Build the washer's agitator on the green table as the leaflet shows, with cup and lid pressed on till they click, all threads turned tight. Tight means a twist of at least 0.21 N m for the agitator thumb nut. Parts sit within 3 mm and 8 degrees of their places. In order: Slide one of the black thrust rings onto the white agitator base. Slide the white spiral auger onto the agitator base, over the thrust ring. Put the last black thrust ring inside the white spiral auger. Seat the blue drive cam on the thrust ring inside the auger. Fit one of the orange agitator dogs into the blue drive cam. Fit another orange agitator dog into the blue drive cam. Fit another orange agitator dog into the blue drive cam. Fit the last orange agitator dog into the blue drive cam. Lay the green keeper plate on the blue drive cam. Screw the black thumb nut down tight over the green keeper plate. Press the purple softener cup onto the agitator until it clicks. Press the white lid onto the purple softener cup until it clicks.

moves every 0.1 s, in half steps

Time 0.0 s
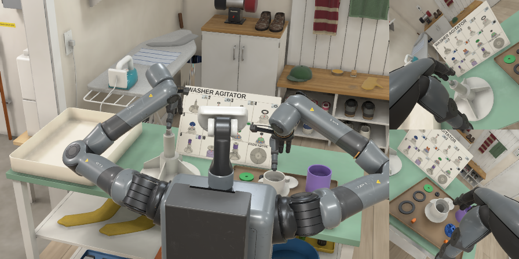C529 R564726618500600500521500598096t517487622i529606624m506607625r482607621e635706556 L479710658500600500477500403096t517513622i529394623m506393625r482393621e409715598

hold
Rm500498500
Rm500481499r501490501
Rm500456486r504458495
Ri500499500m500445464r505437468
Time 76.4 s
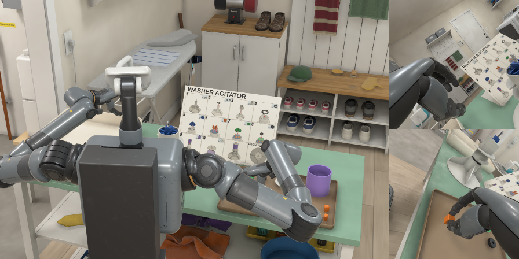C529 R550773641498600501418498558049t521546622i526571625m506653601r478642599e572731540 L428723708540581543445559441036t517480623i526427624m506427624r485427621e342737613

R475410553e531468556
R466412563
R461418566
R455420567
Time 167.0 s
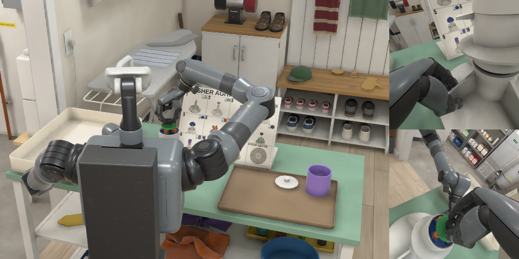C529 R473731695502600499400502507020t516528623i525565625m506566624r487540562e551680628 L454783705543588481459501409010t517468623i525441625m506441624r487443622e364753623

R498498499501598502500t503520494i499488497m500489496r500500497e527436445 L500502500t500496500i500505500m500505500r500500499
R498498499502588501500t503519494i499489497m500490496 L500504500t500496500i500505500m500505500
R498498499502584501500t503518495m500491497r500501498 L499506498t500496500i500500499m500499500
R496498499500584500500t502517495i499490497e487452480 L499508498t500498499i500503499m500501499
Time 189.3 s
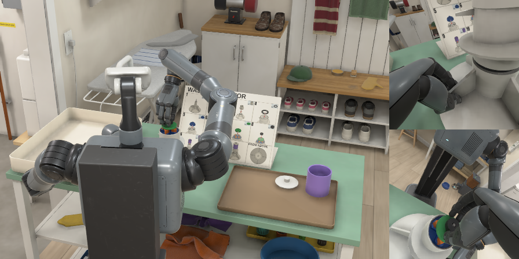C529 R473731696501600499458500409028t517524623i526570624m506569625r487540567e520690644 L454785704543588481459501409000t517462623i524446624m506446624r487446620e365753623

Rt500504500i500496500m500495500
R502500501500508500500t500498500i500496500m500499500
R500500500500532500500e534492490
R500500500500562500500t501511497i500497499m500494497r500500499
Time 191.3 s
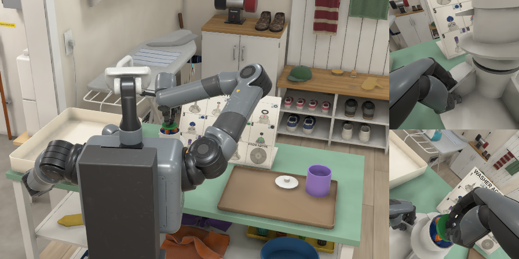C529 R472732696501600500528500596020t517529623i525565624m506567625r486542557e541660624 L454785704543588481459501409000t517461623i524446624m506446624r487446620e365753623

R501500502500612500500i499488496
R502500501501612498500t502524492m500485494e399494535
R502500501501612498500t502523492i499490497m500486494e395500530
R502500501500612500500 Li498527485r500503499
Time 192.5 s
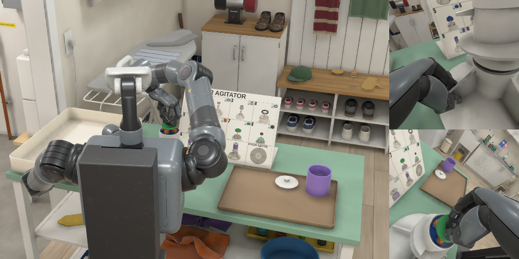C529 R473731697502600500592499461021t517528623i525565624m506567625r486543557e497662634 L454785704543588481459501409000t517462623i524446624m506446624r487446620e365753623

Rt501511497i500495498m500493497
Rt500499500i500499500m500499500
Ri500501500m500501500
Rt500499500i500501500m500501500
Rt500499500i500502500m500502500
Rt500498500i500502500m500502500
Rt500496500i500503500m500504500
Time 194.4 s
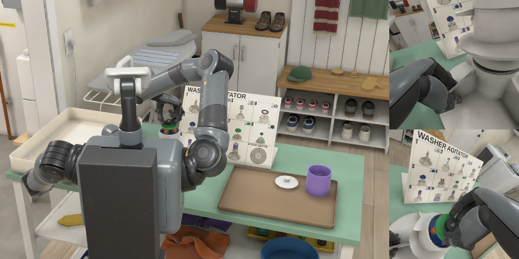C529 R473731696500600499582500557032t517522623i526572624m506571624r487540566e513650626 L454785704543588481459501409000t517462623i524446624m506446624r487446620e365753623

R502500499499390502500
R502502499500388500500e603500464
R502502499501390502500
R502500501499392502500e595526470
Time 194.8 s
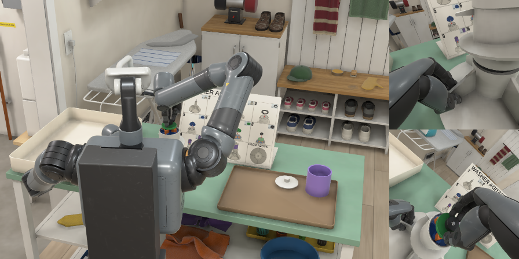C529 R473732695500600499514501599032t517522623i526572624m506571624r487540566e534650618 L454785704543588481459501409000t517462623i524446624m506446624r487446620e365753623

R503502503499394502500
R503502503501402502500e560530483
R503500505501414502500
R503498505499422502500e543550510
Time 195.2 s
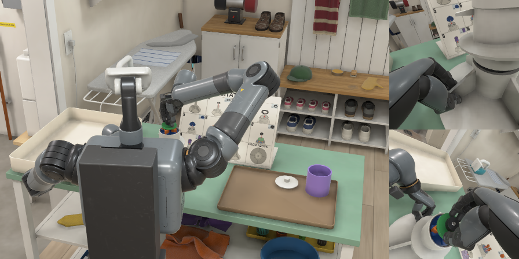C529 R473732695501600499446501584032t517522623i526572624m506571624r487540566e547656615 L454785704543588481459501409000t517462623i524446624m506446624r487446620e365753623

R503500505499422502500e548578523
R505502503500420500500e541594534
R503502503500418500500e524600542
R503502503500408500500e499596551
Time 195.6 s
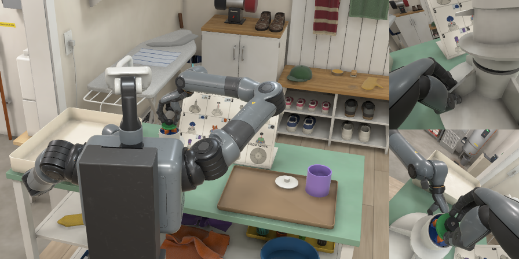C529 R473731695500600499408501539032t517522623i526572624m506571624r487540566e555674621 L454785704543588482459501409000t517462623i524446624m506446624r487446620e365753623

R501502502500396500500
R499502502498390501500
R498502501498386499500
R498502501500386500500e400526562
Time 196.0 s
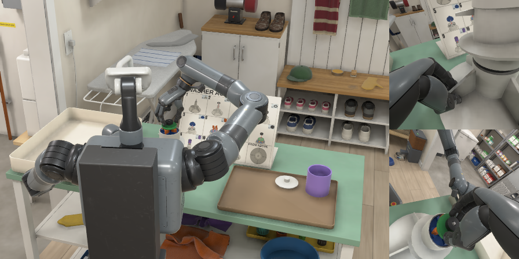C529 R473731696499600500409499459032t517522623i526572624m506571624r487540566e545688634 L454785704543588481459501409000t517462623i524446624m506446624r487446620e365753623

R498500501500388500500e386504554
R498500501501402498500
R498500501501420496500
R498500499501450496500
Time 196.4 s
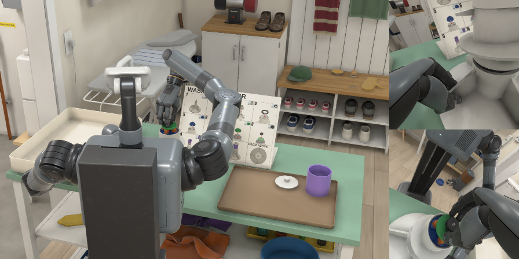C529 R473731696498600499454499411032t517522623i526572624m506571624r487540566e524690643 L454785704543588481459501409000t517462623i524446624m506446624r487446620e365753623

R500500500499480496500
hold
R502500501501500498500
hold
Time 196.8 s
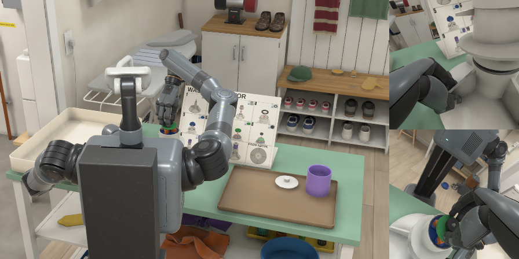C529 R473731696500600499457499410032t517522623i526572624m506571624r487540566e521690644 L454785704543588481459501409000t517462623i524446624m506446624r487446620e365753623

hold
R499500502501500498500t500504500i500496500m500496500
R497498503503500497500
Ri500496500m500495500
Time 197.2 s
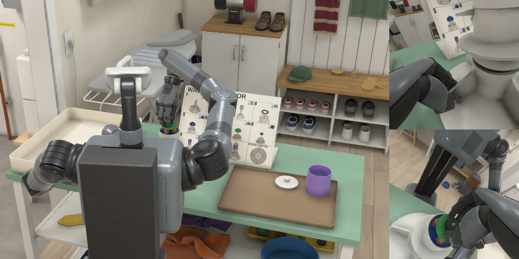C529 R473731696501600500457501410026t517525623i525568624m506568624r487540566e521690644 L454785704543588481459501409000t517462623i524446624m506446624r487446620e365753623

Rt500503500i500496500m500495500
R500500500500520500500t500501500i500499500m500499500e520492495
R500500500500548500500t501519494i499491497m500492496r500500498
R502500501500576500500t504535485i499484494m500485492r500500497
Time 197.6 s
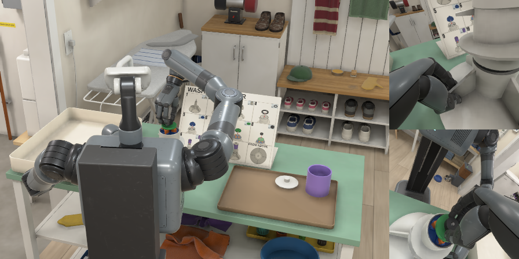C529 R473731696502600500437502422021t516528623i525566624m506565624r487540565e525689643 L454785704543588481459501409000t517462623i524446624m506446624r487446620e365753623

R502500501501600502500t506540481i498480493m500482491e604484462
R500500500501610502500t505532487i499484495m500486494r500500497
R501498498501612502500i499483495r500500497
R498500499501610502500t505534485i499482494m500485494e579460436
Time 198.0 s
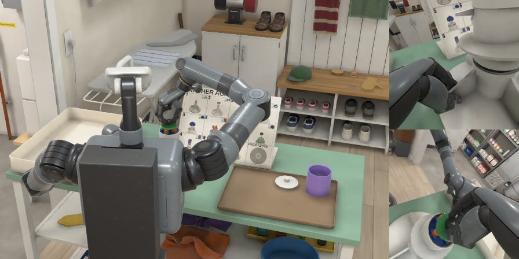C529 R473732696502600500400502492020t516529623i525566624m506565623r487540561e547685632 L454785705543588481459501409000t517462623i524446624m506446624r487446620e365753623

R498500499502606501500t505533485r500500497
R498500499502598501500t505530488i499484495m500486495
R498500501501588502500t505528489i499485495m500487495r500501497e518444455
R498500501501584502500t505526490i499486496m500488495
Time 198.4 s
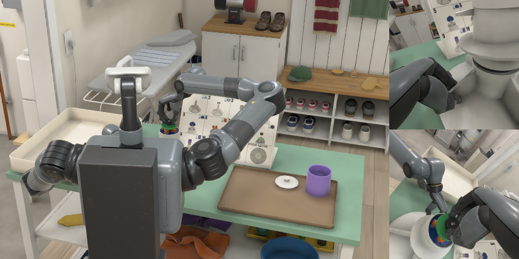C529 R473732695502600500419501558020t516529623i525566624m506565624r487541558e555673621 L454785704543588481459501409000t517462623i524446624m506446624r487446620e365753623

R498500501499582502500t505525491i499487496m500489495e492452477
R498500501499582502500t505524491r500501499
R498500501500582500500t504523492i499488496m500490496e475466500
R498500501500592500500r500501499
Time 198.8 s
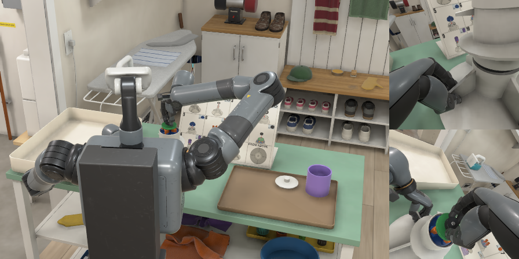C529 R473732695501600499468501595020t517529623i525567624m506565624r487542557e552665618 L454785704543588481459501409000t517462623i524446624m506446624r487446620e365753623

R496500501500606500500r500501499e441466526
R498500501502614501500t504524491i499487496
R497500503502614499500t505525491m500488495e406472541
R497498503501614498500
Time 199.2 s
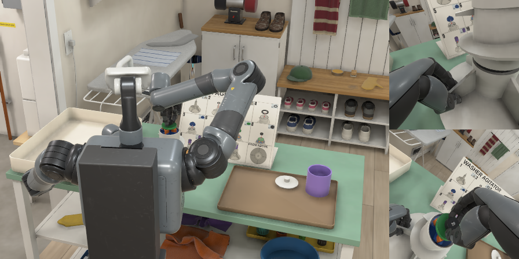C529 R473732696500600500547500588020t516529622i525566624m506565624r486543556e538658624 L454785704543588482459501409000t517462623i524446624m506446624r487446620e365753623

R499498504499612498500t505527490i499486496
R499500504499600498500e408502533
R499498502498580499500
R500498500500548500500
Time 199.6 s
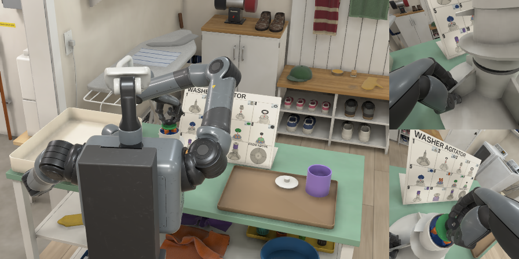C529 R472732696501600500591499541020t513529622i525565624m506566624r486543556e520658631 L454785705543588481459501409000t517462623i524446624m506446624r487446620e365753623

Rt508526491i499488496
hold
Rt510525491m500488495
R500500500498504499500
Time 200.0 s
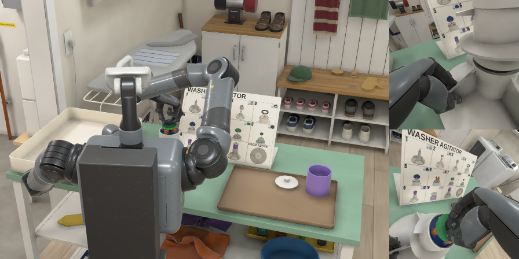C529 R473732696501600501592499539020t514529623i525565624m506566624r486543556e518659632 L454785705543588481459501409000t517462623i524446624m506446624r487445620e365753623

R500500500498522499500
R500498500500542500500
R499500502501550498500t510525491e456508511
R499500502501550498500e447500504
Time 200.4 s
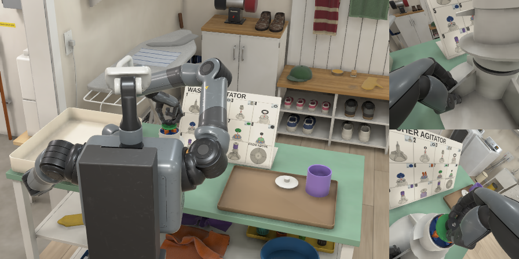C529 R473732696502600500599498511020t514528623i525565624m506566624r486543556e512660634 L454785705543588481458501409000t517462623i524446624m506446624r487445620e365753623

R500498500500534500500
hold
R502498501500504500500t511526490
hold
Rt509521493i499491497m500490496
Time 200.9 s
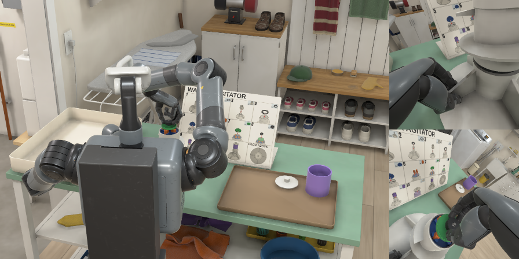C529 R472732696502600500600498501021t514528623i525565624m506566624r486543556e508660634 L454785705543588481458501409000t517462623i524446624m506445624r487445620e365753623

Rt503508498i500497499m500496499
Rt500499500i500501500m500501500
Rt500499500m500501500
Rt501499500i500502500m500502500
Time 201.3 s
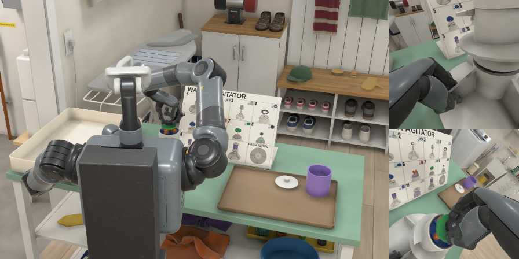C529 R473731696502600500600498501025t513525623i525566624m506568624r486543556e508660634 L454785705543588481458501409000t517462623i524446624m506446624r487445620e365753623

Rt501499500i500502500m500502500
Rt501495500i501506500m500505500r500500501 Lt507463479r500505498
Rt503494500i501506500m500504500r500499505
Ri500504500
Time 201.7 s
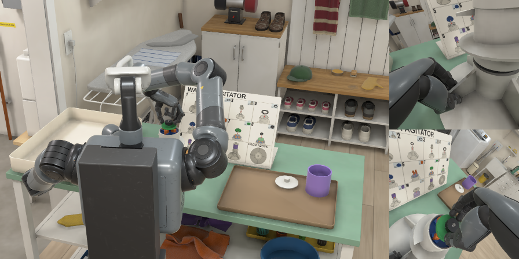C529 R473731696502600500600498500035t515521623i526572624m506573624r487542559e508660634 L454785704543588481458501409000t517462623i524446624m506446624r487445620e365753623

Rt502499500r500499505
Rt501500501i500500501r500499505
Rr500499505
Re493496496
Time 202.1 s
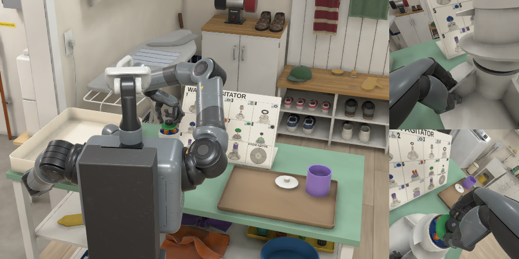C529 R473731696502600500600498500036t517520624i526573625m506573624r487541565e508660634 L454785704543588481458501409000t517462623i524446624m506446624r487445620e365753623

R500484500e486484490
R500466500e484474483
R500472500e489480487
R500490500
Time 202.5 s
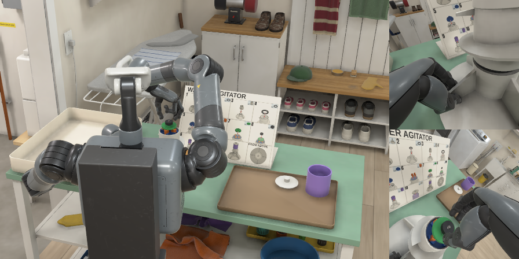C529 R473726696502600500600498500036t517520624i526573625m506573624r487541566e506656631 L454785704543588481458501409000t517462623i524446624m506446624r487445620e365753623

hold
hold
hold
Re516514510
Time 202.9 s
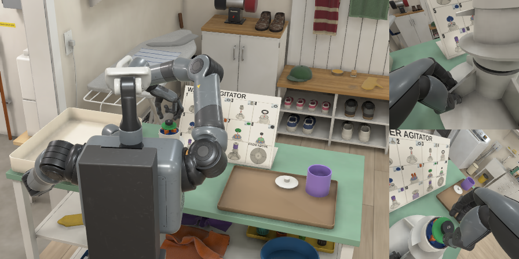C529 R473726696502600500600498500036t517520624i526573625m506573624r487541566e505656631 L454785704543588481459501409000t517462623i524446624m506446624r487446620e365753623

Re531532523
Re538544527
R504502501e536548526
Re533552525
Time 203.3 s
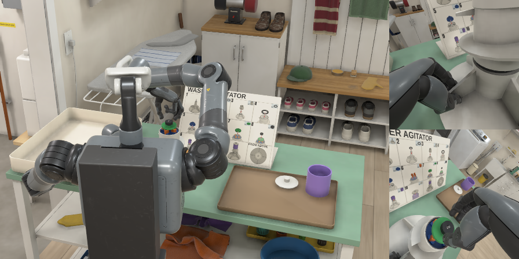C529 R473726696502600500600498500036t517520624i526573625m506573624r487541566e513664636 L454785704543588481459501409000t517462623i524446624m506446624r487446620e364753623

Re525550523
hold
R499500502500502500500
R500500500
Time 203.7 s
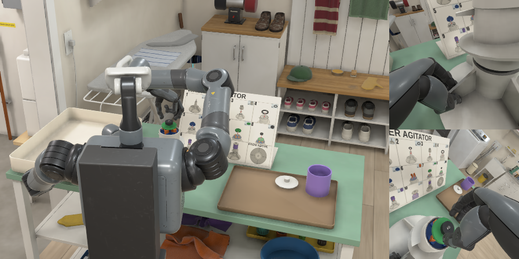C529 R473726696502600500600498500036t517520624i526573625m506573624r487541566e516671639 L454785704543588481459501409000t517462623i524446624m506446624r487446620e365753623

hold
hold
R513482499t500498500i500503500m500503500
R530466496500502500500t500492500i501509500m500509500e515466481
R561466489500504500500t500487500i501514500m500514500e530442465
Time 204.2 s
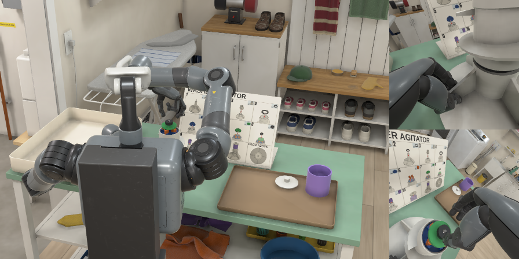C529 R476723696502600500600498499042t517518624i526576625m506576624r487541566e518668637 L454785704543588481459501409000t517462623i524446624m506446624r487446620e365753623

R587476484500506500500t500483500i502516500m500517500e544432452
R609490482500506500500t500482500i502517500m500517500e551432441
R617502480500508500500t500482499i502516500m500517500e544436435
R619510480498508499500t500486498i501513499m500515500e549456441
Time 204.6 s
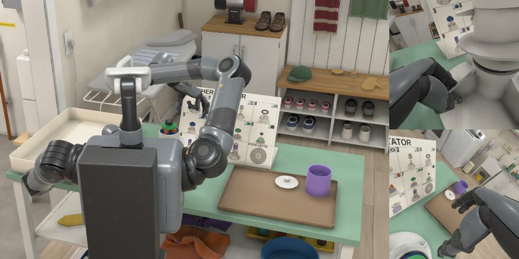C529 R497721692501600500600499494086t516496624i528598625m506598625r487541566e528653625 L454785704543588481459501409000t517462623i524446624m506446624r487446620e365753623

R621512481498508499500i501508498m500509500e565482451
R621518481500508500500e574502458
R623522481500508500500e577514459
R621524481501508498500e577524461
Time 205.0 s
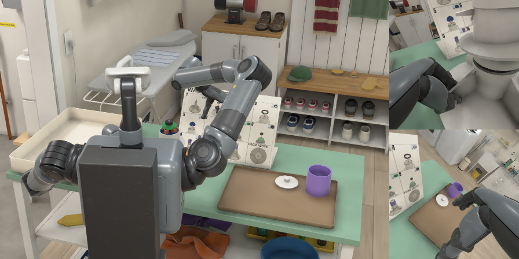C529 R524724687501600500599499488096t516488622i529603624m506607625r487541566e543652615 L454785704543588481459501409000t517462623i524446624m506446624r487446620e365753623

R620526478501508498500e571528459
R617528480501508498500e561526458
R619532480498508499500e555528459
R619532480500508500500e557540459
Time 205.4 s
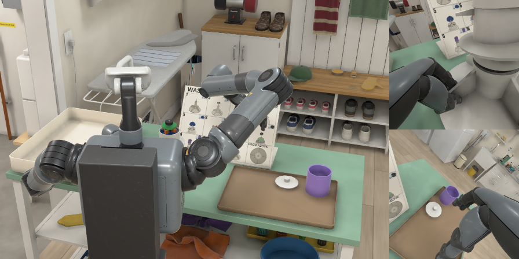C529 R549730683501600500598499483096t516488622i529603625m506607625r487541566e557658606 L454785704543588481459501409000t517462623i524446624m506446624r487446620e365753623

R620534478501508498500e557548457
R618536478501508498500e552552460
R617536480501508498500e543546464
R615536481501508498500e536544468
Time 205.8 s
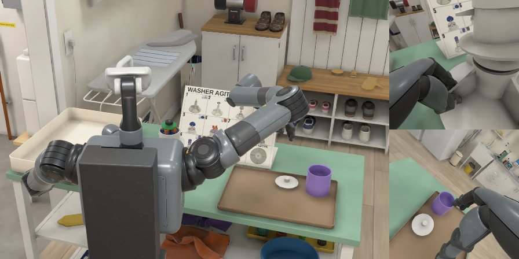C529 R575738678501600500597499477096t516488622i529603625m506607625r487541566e569669597 L454785704543588481459501409000t517462623i524446624m506446624r487446620e365753623

R615540481500508500500e526536472
R613544479500508500500e523538477
R613546481501508498500e517532484
R607548481501508498500e510522494
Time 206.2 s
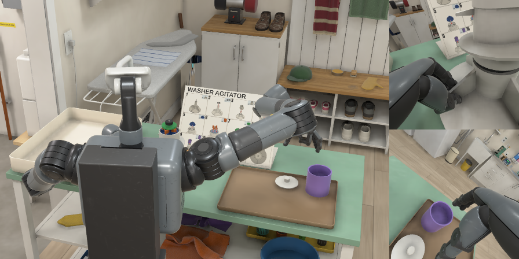C529 R600747674501600499596499471096t516488622i529603625m506607625r487541566e574677592 L454785704543588481459501409000t517462623i524446624m506446624r487446620e365753623

R591548485501506498500
R567546489501506498500
R543540495
R519524499e503514503
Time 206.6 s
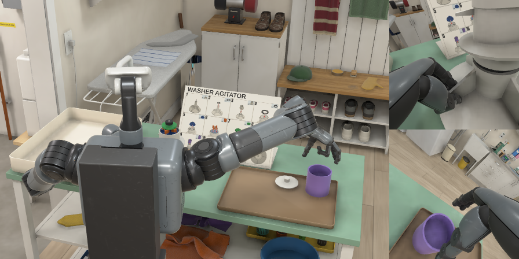C529 R616757671501600499594499467096t516488622i529603625m506607625r487541566e574680594 L454785704543588481459501409000t517462623i524446624m506446624r487446620e365753623

hold
R499500502
R499498502
R499502502502502501500
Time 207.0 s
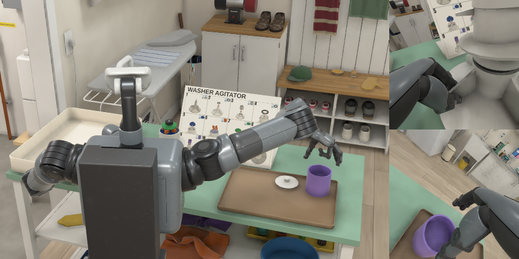C529 R616758671501600499595499467096t516488622i529603625m506607625r487541566e575681594 L454785704543588481459501409000t517462623i524446624m506446624r487446620e365753623

R498516501501514502500
R498534501499524502500
R498544501499526502500
R499544502500522500500
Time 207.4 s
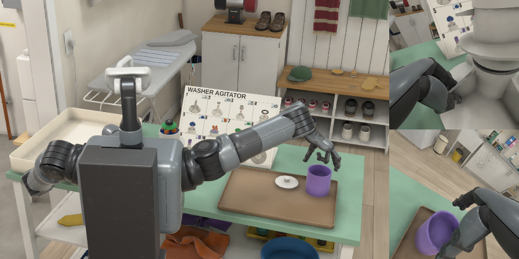C529 R616764671500600500589500454096t516488622i529603625m506607625r487541566e573683599 L454785704543588481459501409000t517462623i524446624m506446624r487446620e365753623

R499540502500512500500
R500534500
R500526500
R498518499
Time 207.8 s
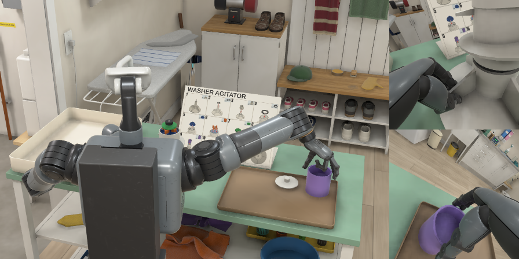C529 R616771671500600500586500449096t516488622i529603625m506607625r487541566e573686603 L454785704543588481459501409000t517462623i524446624m506446624r487446620e365753623

R498510501
hold
Ri500504499
hold
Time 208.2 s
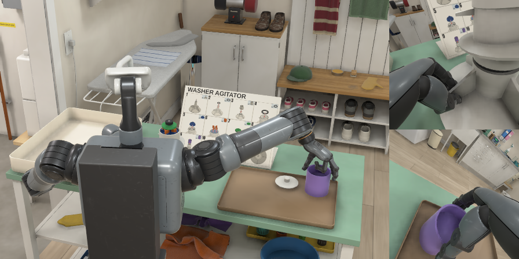C529 R616773671500600500586500449096t516488622i529604624m506607625r487541566e572687603 L454785704543588481459501409000t517462623i524446624m506446624r487446620e365753623

Rt500502501i500499500m500498500
Rt500504501i500496501m500495500
Ri499492501
Rt500504501i499493501m500495500
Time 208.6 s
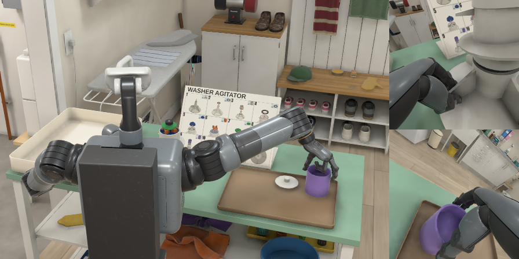C529 R616773671500600500586500450094t517491623i529601625m506603625r487541566e572686603 L454785704543588481459501409000t517462623i524446624m506446624r487446620e365753623

Rt500508501i499495500m500495500
Ri500496500m500495500
Rt500501500i500501500m500495500
Rt500503501i500498501m500499500
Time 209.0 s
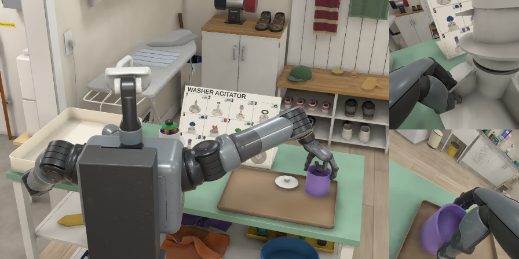C529 R616773671500600500586500450086t517495623i528597625m506598625r487541566e572686603 L454785704543588481459501409000t517462623i524446624m506446624r487446620e365753623

Rt500510502i500495501m500496500r500500498
Rt501517502i499492501m500494500r500500497
Rt501518502i499491501m500492500
Rr500500497
Rr500500497
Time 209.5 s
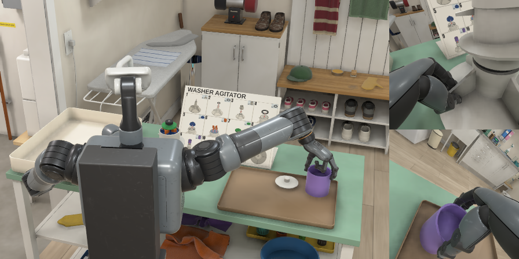C529 R616773671500600500586500450084t517497624i528597625m506598625r487541563e572686603 L454785704543588481459501409000t517462623i524446624m506446624r487446620e365753623

hold
R500496500r500500497
R500482500
R500466500
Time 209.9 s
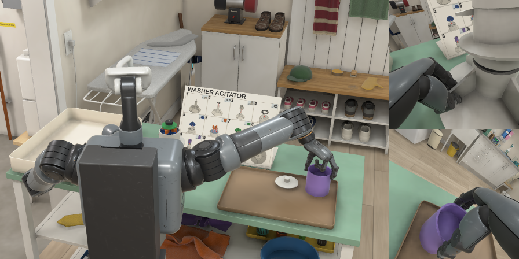C529 R616771671500600500586500450084t517497624i528597625m506598625r487541559e573686602 L454785704543588481459501409000t517462623i524446624m506446624r487446620e365753623

R491444502500494500500r500501498
R478428504500488500500
R454420508500482500500e503468466
R435422511500478500500r500501499
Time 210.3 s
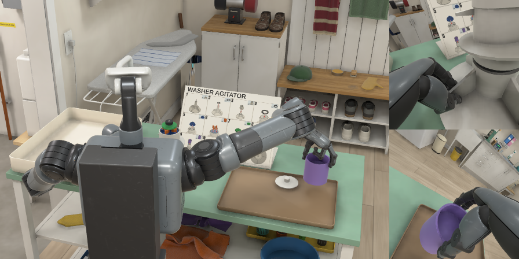C529 R611757672500600500590500457084t517497624i528597625m506598625r487542557e574681596 L454785704543588481459501409000t517462623i524446624m506446624r487446620e365753623

R422428514498476499500
R415436516498476501500
R410442519499476502500
R406446518500476500500
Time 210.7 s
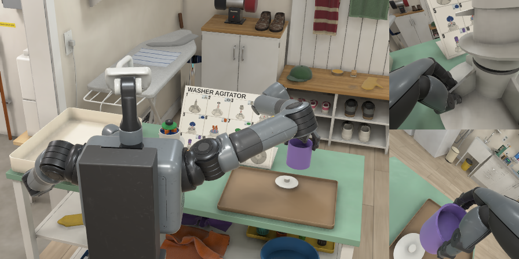C529 R593742675500600500597500474084t517497624i528597625m506598625r486543557e574677592 L454785704543588481459501409000t517462623i524446624m506446624r487446620e365753623

R404450518500478500500e491478504
R402452519499478502500
R402454519499476502500
R402456519499476502500
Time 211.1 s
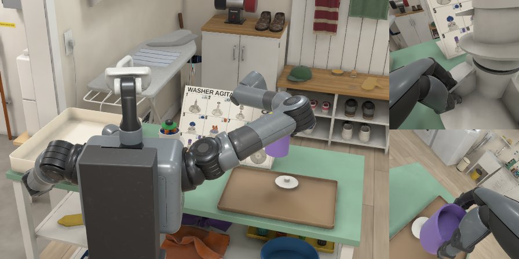C529 R572732679500600500600500491084t517497624i528597625m506598625r486543557e572673593 L454785704543588481459501409000t517462623i524446624m506446624r487446620e365753623

R400458519498476499500
R400460519500476500500
R400462519499476502500e475474531
R399462520499476502500e470470533
